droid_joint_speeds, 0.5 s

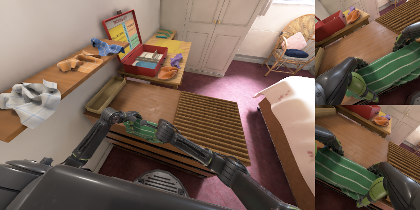R joints 31 9 -69 106 3 -90 83, 382 77 712, -5 24 -97, 99 -10 -8, 94, tips 15 -8 124, 21 101 126, 4 102 125, -13 102 122, -27 98 106. L joints -2 30 -7 119 33 -75 20, 400 216 712, -10 -22 -97, -99 10 8, 95, tips 15 8 124, 21 -102 125, 4 -102 125, -13 -102 122, -28 -101 104. Torso joints 345. Base. Head 12 50. Camera 96 17 1309, 63 13 -77, 21 -98 0

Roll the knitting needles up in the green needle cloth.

[-0.03, -0.01, -0.03, 0.03, -0.05, -0.02, 0.02, 0.02, 0.000, 0.000, 0.000, 0.000, 0.000, 0.000, 0.000, 0.000, 0.000, 0.000, 0.000, 0.000, 0.000, 0.000, 0.000, -0.07, 0.02, 0.03, 0.05, 0.00, 0.03, 0.00, 0.01, 0.000, 0.000, 0.000, 0.000, 0.000, 0.000, 0.000, 0.000, 0.000, 0.000, 0.000, 0.000, 0.000, 0.000, 0.000, 0.000, 0.000, 0.000, 0.000, 0.00, 0.00]
